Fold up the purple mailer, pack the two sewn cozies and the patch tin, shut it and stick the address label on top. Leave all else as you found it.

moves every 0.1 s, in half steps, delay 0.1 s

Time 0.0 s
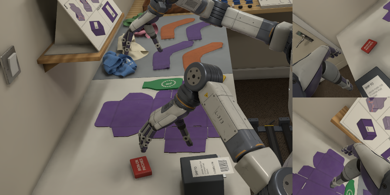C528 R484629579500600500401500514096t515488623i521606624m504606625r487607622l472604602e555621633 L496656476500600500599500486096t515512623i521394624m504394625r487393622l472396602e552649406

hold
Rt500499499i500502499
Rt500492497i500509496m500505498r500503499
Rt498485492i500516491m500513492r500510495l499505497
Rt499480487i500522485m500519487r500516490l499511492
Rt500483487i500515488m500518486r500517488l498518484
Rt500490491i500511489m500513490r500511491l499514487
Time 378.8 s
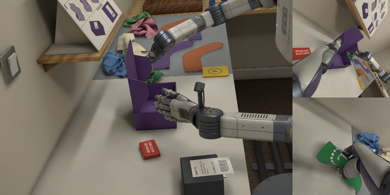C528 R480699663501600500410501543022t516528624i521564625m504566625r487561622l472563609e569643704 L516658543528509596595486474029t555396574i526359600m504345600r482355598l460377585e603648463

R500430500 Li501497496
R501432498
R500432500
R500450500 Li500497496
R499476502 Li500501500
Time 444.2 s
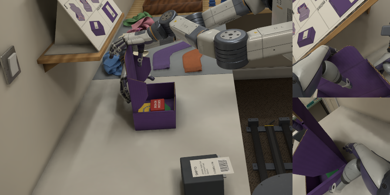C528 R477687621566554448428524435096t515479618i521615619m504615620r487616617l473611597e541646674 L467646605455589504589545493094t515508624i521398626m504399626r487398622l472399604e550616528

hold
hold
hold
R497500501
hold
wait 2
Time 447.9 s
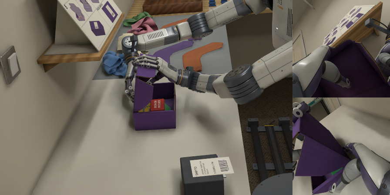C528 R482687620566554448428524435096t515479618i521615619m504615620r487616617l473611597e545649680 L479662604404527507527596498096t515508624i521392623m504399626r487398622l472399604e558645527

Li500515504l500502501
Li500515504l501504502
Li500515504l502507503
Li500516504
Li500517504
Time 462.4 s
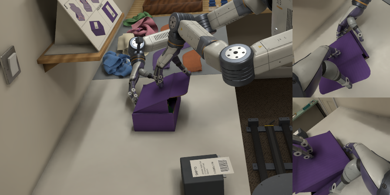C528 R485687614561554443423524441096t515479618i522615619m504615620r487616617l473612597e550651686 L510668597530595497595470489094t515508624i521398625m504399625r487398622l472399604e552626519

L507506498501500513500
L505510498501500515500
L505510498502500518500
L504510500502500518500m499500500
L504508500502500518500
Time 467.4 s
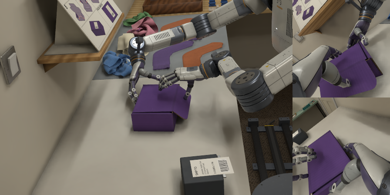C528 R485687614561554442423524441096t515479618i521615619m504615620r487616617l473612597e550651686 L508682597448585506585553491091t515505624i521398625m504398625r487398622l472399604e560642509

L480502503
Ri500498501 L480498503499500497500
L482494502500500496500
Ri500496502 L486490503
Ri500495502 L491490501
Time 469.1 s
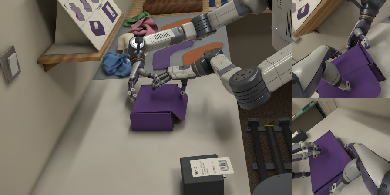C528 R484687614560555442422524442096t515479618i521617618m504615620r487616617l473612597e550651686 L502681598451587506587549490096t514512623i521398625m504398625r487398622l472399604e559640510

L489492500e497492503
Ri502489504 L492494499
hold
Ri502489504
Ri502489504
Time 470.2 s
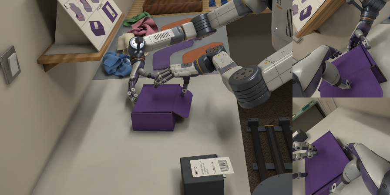C528 R485687614561555442422524442096t515479618i522608621m504615620r487616617l473612597e550651686 L506678597452587505587549490094t514507624i521398625m504398625r487398622l472399604e559639509

Ri501499501 L540478491499500491500e497486490
Ri500502500 L534474494497500486500e495480492
Ri500504499 L526474495498500482500e495480496
Ri499505498 L513472499497500480500t501501500
Ri499506498 L503472499497500475500
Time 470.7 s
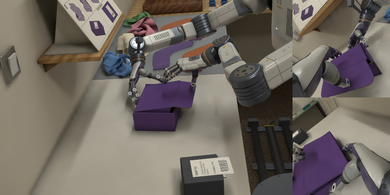C528 R485687614561554443423524441096t515479618i522609621m504615620r487616617l473612597e550651686 L514672596462593504592538490090t515503624i521398625m504398625r487398622l472399604e558635507

Ri499505498 L495478502495500468500
L489482502496500464500
L490490503498500476500t499502500
L495496502500500489500t499503500
Lt499503500
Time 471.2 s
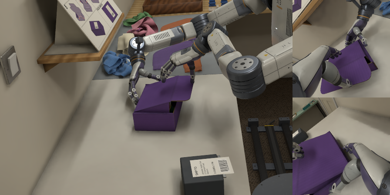C528 R485687614561554443423524441096t515479618i521614619m504615620r487616617l473612597e550651686 L514669596483599502598517489092t515505624i521398625m504398625r487398622l472399604e556631509

L500498500t499503500
hold
R500500500500502500500 L503502499500500496500t500495500i500504500m500505500r500505500l500504502
R502500501 L508506497499500487500t500495500
R506500500500502500500 L512510496498500478500i500504500m500505500r500505500
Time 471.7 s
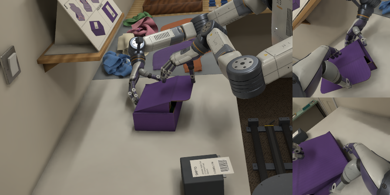C528 R485687614561554442422524442096t515479618i521614619m504615620r487616617l473612597e551651686 L514669596487599502599513489087t515504625i521402626m504402625r487402622l472402606e556631509

R506500500500502500500 L513512494497500473500t500501500i500499500m501500500
R506500500500504500500 L513508494497500480500t500491501i500505501m500503500e497492501
R504500500 L512498496t501479501i499510501m500506500r500501500
R504500500500504500500 L510490497499500497500t501467499i499517501m500510500
R504500500 L503486499498500493500t502468496i499517500m500511499
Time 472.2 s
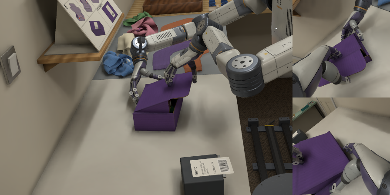C528 R486687614559555441421524443096t515479618i521614619m504615620r487616617l473612597e552651688 L518670595500600500599500489068t515491626i521409627m504406625r488404622l472403606e556629509

R506500500500504500500 L494488500499500487500t499517498i501493498m500497500
L486492503497500484500t499529498i501487498
R504502500 L486496503499500487500t499535497i501483497
Lt500512499i500494500
Ri500498501 Lt500498500i500500501
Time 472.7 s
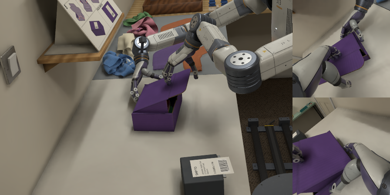C528 R487687614558555439420524445096t515479618i521616619m504615620r487616617l473612597e554652690 L516668595510599499599490489091t515509623i521401624m504405625r488404622l472403606e555627512

Lt500493502i500503501
Lt500495501
L500500500
L498500499499500497500
L493496497497500484500
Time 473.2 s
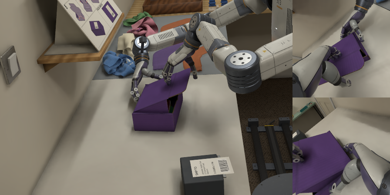C528 R487687614558555440420524445096t515479618i521615619m504615620r487616617l473612597e554652690 L517667595510599499599489489082t515502624i521405625m504404625r488404622l472403606e555627512

L484496496497500473500
L479500499498500476500
L482504502
L488506504
L490506503
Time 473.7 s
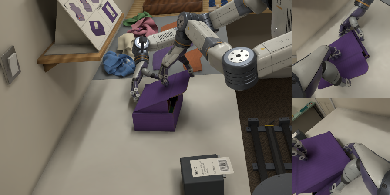C528 R487687614558555440420524445096t515479618i521614619m504615620r487616617l473612597e554652690 L513667595524597497596475489084t514504624i521405625m504405625r488404622l472403606e554626515

L491506501499500502500
Ri500499500 L493504502500500504500t501496500
L496504500t501495501
Lt501493501
Ri500497501 Lt501493501
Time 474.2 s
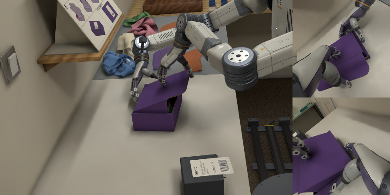C528 R487687614558555439420524445096t515479618i521616618m504615620r487616617l473612597e554652690 L512668595522597498597478489086t515506624i521405625m504404625r488404622l472403606e554627515

Lt501492501
Lt501491501
Ri500496502 L498504499500498506500
L501508498502498518500t501491502m500501500
L503510499504500529500t501490502
L503508499504500534500
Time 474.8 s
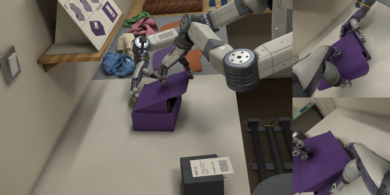C528 R487687614558555439420524445096t515479618i520617618m504615620r487616617l473612597e554652690 L512669595512599499599488489085t515505624i521405625m504404625r488404622l472403606e554628513

Ri501494503 L502506501504500536500t501489501e508508479
Ri501493503 L498506499504500534500
L496506500503500531500t500489501m499501500
Ri502492504 L493508502504498529500
L490508503504498529500
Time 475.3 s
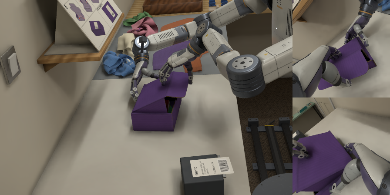C528 R487687614557555439420524446096t515479618i520617618m504615620r487616617l473612597e554652690 L512670595487599501599513489083t515502624i521405625m504405625r488404622l472403606e556630509

Ri502492504 L486510503504500529500m500500501
Ri502491504 L482512504503500525500
L477514504503500520500e502508501
Ri502490504 L470516506501500513500
L466518506
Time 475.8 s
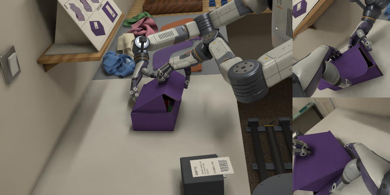C528 R487687614557555439419524446096t515479618i521617618m504615620r487616617l473612597e554652690 L508672596467594504594533489083t515502624i521404625m503404626r488404622l472403606e557634508

Ri502489504 L470516506m501502500
Ri501489504 L482512502t501489502
Li500502500m501503500
R505500498498498499500i501489504
Li499502500m500503500
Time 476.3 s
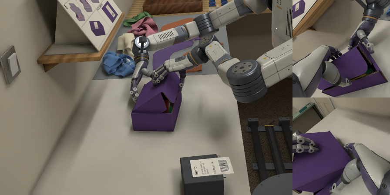C528 R487687614557555439419524446096t515479618i521615619m504615620r487616617l473612597e554652690 L503674597465594504593535489082t515501625i521404625m504403625r488404621l472403606e557634510

Lm500504501
Li499502501
Li500506501r500501500l500505502
L493506502t501477500i500514501m500508500r500503500
L490508503t502461497i500523500m500512500r500506501
L490510505t503455495i500524500m500513500r500507501
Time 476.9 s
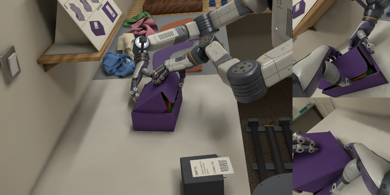C528 R487687614557554439419524446096t515479618i521614619m504615620r487616617l473612597e554652690 L503674598464593504593536489077t515498625i521407625m504405625r488405621l473409609e557634510

L490512503t503461493i500525499m500513500r500506500l500501500
L490508503t502473490i500526495m500519498r500504500l500513500
Ri501495502 L492508503t500488495i500522496m500518498l500520500
Ri501498501 L494508504t498500499i500513498m500512499r500502500l500518499
Ri501500500 Lt498506502i500507500m500506500l500510499
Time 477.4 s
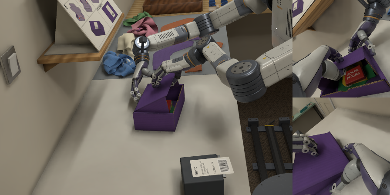C528 R487687614558554439420524445096t515479618i521608622m504615620r487616617l473612597e554652690 L500675598464593504593536490019t517463621i521432624m504427624r488413622l473426610e557635511

Ri501501499 L501508503t498506502i500503500m500503500
Ri501502499 Lt498503501i500501500m500500501
Ri501503499 Lt498501500m500499501
Ri500504499 Lt499500499i500499500
Lt499500499
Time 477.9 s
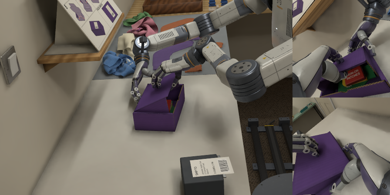C528 R488687614558554439420524445096t515479618i522611620m504615620r487616617l473612597e554652690 L500675598465593503593536490032t515477624i520433625m504428626r488414622l473433609e557635512

Ri499503499 Lt500499500
Lt500499500i501499501
hold
hold
L499504502501500498500
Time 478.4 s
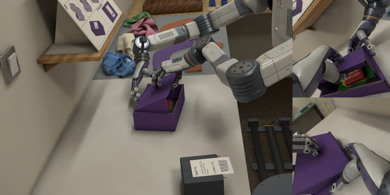C528 R488687614558554439420524445096t515479618i521614619m504615620r487616617l473612597e554652690 L500675598465594503593535489037t514481625i521431625m504427626r488414622l473433609e557635512

Lt499504500
Lt497519500
Lt496526498
Lt496523497m500499500
Lt497518496m500499500
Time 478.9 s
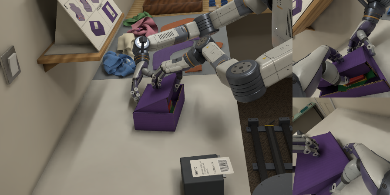C528 R488687614558554439420524445096t515479618i521615619m504615620r487616617l473612597e554652690 L500676598466594504593535490058t511503624i521431626m504428626r488414622l473433609e557635512

Lt498511497
Lt500501500
Lt501493502
Lt502489503
Lt502490502
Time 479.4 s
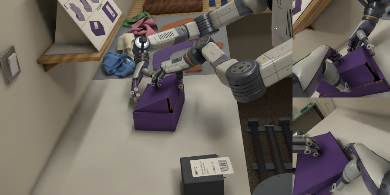C528 R487687614558554439420524445096t515479618i521615619m504615620r487616617l473612597e554652690 L500676599466594504593534490069t509513622i521431626m504427626r488414622l473433609e557635512

Lt503484502
Lt503482501
Lt504480501m500501500
Lt503483500
Lt502491501
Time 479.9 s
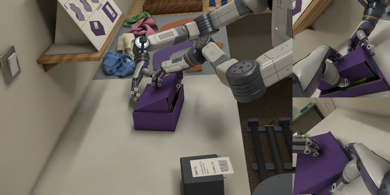C528 R488687614558554439420524445096t515479618i521615619m504615620r487616617l473612597e554652690 L500676599465594504593535489051t513494624i521429626m504426626r488414622l473433609e557635512

Lt500502501
hold
L498502499499500497500t499511499
L500502500500500494500t498515497
L501504498500500489500t498516497
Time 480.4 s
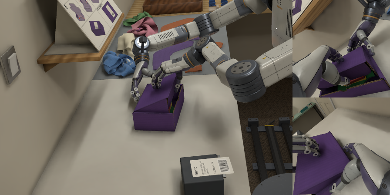C528 R488687614558554439420524445096t515479618i521615619m504615620r487616617l473612597e554652690 L500676598466594504593534489054t512497625i521430626m504427626r488414622l473433609e557635512

L503506499499500487500t498512497
L503508499497500484500t499504499
L503508499497500484500t501494501
L503506499498500489500t501490502
L502502501500500494500t501491502
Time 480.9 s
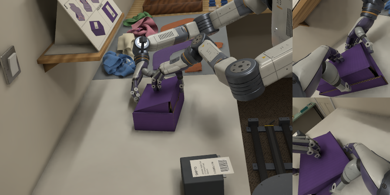C528 R487687614558554439420524445096t515479618i521615619m504615620r487616617l473612597e554652690 L501677598477597502597523489068t510512622i521430626m504426626r488414622l473433609e556634512

Lt501495501
Lt501497501
Lt501495501
L500502500t500500501m500501500
Lt497515496m500501500
Lt497521493m500501500
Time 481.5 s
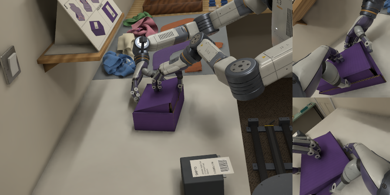C528 R488687614558554439420524445096t515479618i521615619m504615620r487616617l473612597e554652690 L502677598479598503597521489061t511504624i521430626m504426626r488414622l473433609e556634513

Lt497523490m500500499
Lt498513493m500499500
Lt499505497m500500501
Lt500499500m500500501
Lt500499501
hold
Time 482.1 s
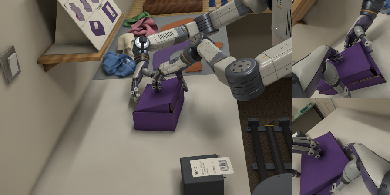C528 R488687614558554439420524445096t515479618i521615619m504615620r487616617l473612597e554652690 L502677598479598503597521489083t508527615i521431626m504426627r488414622l473433609e556634513

hold
hold
L501508498499500497500e499494497
L503514499500500496500
L503518497500500496500
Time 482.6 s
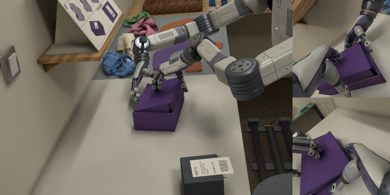C528 R488687614558554439420524445096t515479618i521615619m504615620r487616617l473612597e554652690 L502678598480598502597520489083t507526616i521431626m504425627r488414622l473433609e556633513

L503518499500500496500
L503518499500500494500
L503516499498498493500
L501516498498500493500
L501514498
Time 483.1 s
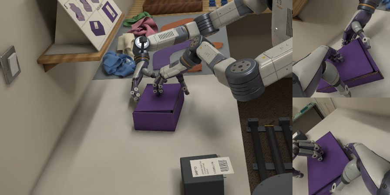C528 R488687614558554439420524445096t515479618i521615619m504615620r487616617l473612597e554652690 L503681598484599502598517489083t507526616i521431626m504424627r488414622l473433609e556635513

L501514498500500496500
L500512500
L500510500
hold
hold
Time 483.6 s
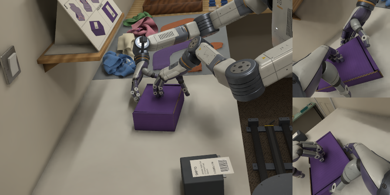C528 R488687614558554439420524445096t515479618i521615619m504615620r487616617l473612597e554652690 L503683598485599501598515489083t507526616i521431626m504425626r488414622l473433609e556635513

R494486511 L500484500
R490472522 L502458494500500500500i500499500m500501500
R486462531 L513440471502500507500e501470464
R489464528 L529448440502498511500t501500500e515476433
R494476517 L544474406502498518500t501499501e535492402
R498490506 L554500384502496524500e557510383
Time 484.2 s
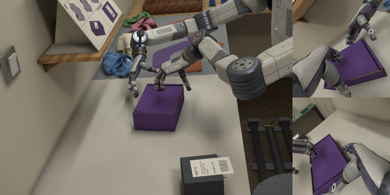C528 R485680620558554439420524445096t515479618i521615619m504615620r487616617l473612597e553648692 L506673590480598502597520490083t508526616i521430626m504426626r488414622l473433609e559631502

L561516371501496526500e576518373
L561514373501498526500e591516376
L561516371500498528500e605512379
L561516371500496528500e620508385
L561518373503496527500t500501499e634502394
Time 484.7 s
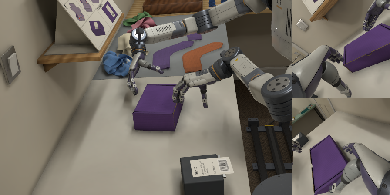C528 R485680620558554439420524445096t515479618i521615619m504615620r487616617l473612597e553648692 L519675562460592502591540492080t509523618i521430626m504426626r488414622l473433609e577634477

L559516373503496527500e647492404
L561518371503498527500e660480415
L561516373501498526500e660470434
L559516373500496528500e656462450
R500500500 L558518370502496529500e643454466
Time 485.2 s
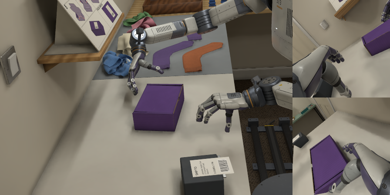C528 R485680620558554439420524445096t515479618i521615619m504615620r487616617l473612597e553648692 L533679531440580502580560495081t509524617i521430626m504426626r488414622l473433609e613631454

L559518373502498529500e623446480
L559518373500498528500
L558516374500498528500
L557516378503498527500
L548514396502498522500
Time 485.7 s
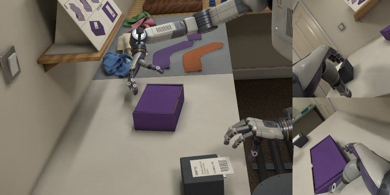C528 R485680620558554439420524445096t515479618i521615619m504615620r487616617l473612597e553648692 L547682499423563501563577498081t509524617i521430626m504426626r488414622l473433609e643619450

L536510422502498518500
L521506456
hold
hold
L497498501
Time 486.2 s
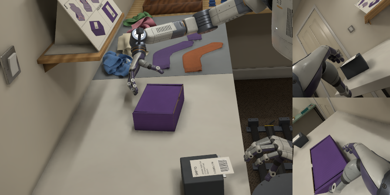C528 R485680620558554439420524445096t515479618i521615619m504615620r487616617l473612597e553648692 L555684482415553501553585499081t509524617i521430626m504426626r488414622l473433609e648615450

hold
Lt500500501i500499501
Lt501497502i501491502m500495501r500507499l500501500
Lt504494503i501477501m501485501r500527489l503513495
Lt505493503i502472499m502475500r502544466l506526479
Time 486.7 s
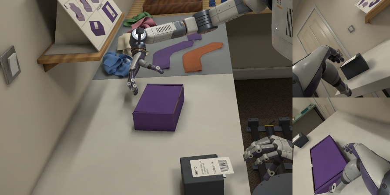C528 R485680620558554439420524445096t515479618i521615619m504615620r487616617l473612597e553648692 L555684482415553501553585499081t509520619i522425627m504423627r488418621l473433609e648615450

Lt505492504i502474497m502479500r503537450l506527461
Li501485497m502482498r502518457l502514460
Lr501503476l500503472
Ll500500490
Ll501500498
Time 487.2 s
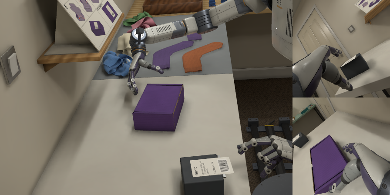C528 R485680620558554439420524445096t515479618i521615619m504615620r487616617l473612597e553648692 L555684482415553501553585499096t515512623i524395624m506396626r490460568l478461564e648615450

Lt500484501i500511501m500511500r500500499l501499498
Li500512501
Lt500486501i500513501m500511500
Lt500489500i500511500m500511500l500500499
Lt500487500i500511500m500511500
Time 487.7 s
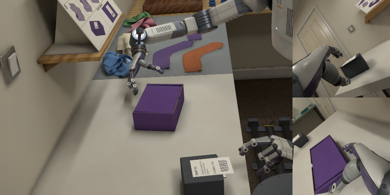C528 R485680620558554439420524445096t515479618i521615619m504615620r487616617l473612597e553648692 L555684482415553501553585499076t515497624i524407626m506405626r490460566l479461560e648615450

Lt500487500i500510500m500512500
Lt500489500i500510500m500512500
Lt500491500i500511500m500512500
Lt500502500i500501500m500502500
Lt501490498i500506499m500506498r500500499l500500499
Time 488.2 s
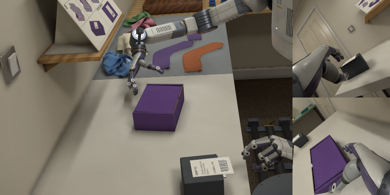C528 R485680620558554439420524445096t515479618i521615619m504615620r487616617l473612597e553648692 L555684482415553501553585499039t515479625i524425626m506425626r490460566l479461560e648615450

Lt500497500i500505500m500505500r499500500l500501500
Lt501489498i499508499m500507499r500500499l500500499
Lt502477493i499515497m499513496r500500497l500500498
Lt500495499i500504499m500503499r501500500l501500500
Lt499508502i501497501m500498501r500500501l500500501
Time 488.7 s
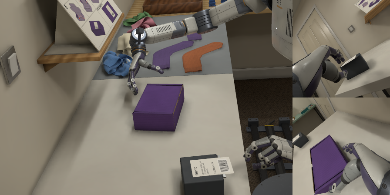C528 R485680620558554439420524445096t515479618i521615619m504615620r487616617l473612597e553648692 L555684482415553501553585499021t516469622i523433625m506432624r490460565l478461559e648615450

hold
hold
hold
hold
hold
hold
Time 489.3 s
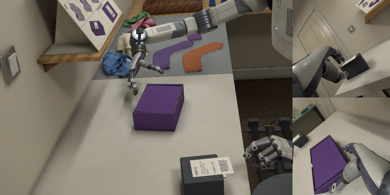C528 R485680620558554439420524445096t515479618i521615619m504615620r487616617l473612597e553648692 L555684482415553501553585499031t515476624i524430626m506430625r490460566l478461560e648615450

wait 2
L477502500
L455504500
L444504500
L449504500500502500500
L455502500
